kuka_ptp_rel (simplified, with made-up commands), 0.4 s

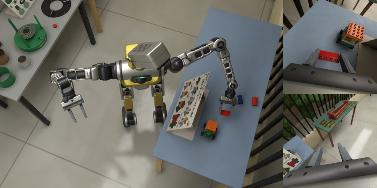R joints 136 95 -85 120 -76 81 12, 374 -356 490, 77 28 -57, 34 -94 0, 50. L joints 69 114 -111 98 -23 26 -88, 285 555 94, 65 -19 -73, -28 -96 0, 62. Torso joints 388. Base. Camera 924 -5 1914, -42 0 -91, 9 100 -4

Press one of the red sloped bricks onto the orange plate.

L: PTP_REL {A1 -13.98, A2 0.11, A3 19.38, A4 9.95, A5 -9.55, A6 -1.63, A7 14.69}
L: GRIP(52.5)
